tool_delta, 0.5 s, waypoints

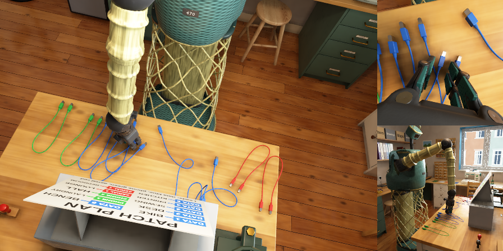R -104 1106 543, 13 98 15, 77 0 -64, 34. Base. Camera 1146, 10 86 49, 99 -12 0

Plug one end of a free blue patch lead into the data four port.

R496500519500500500500
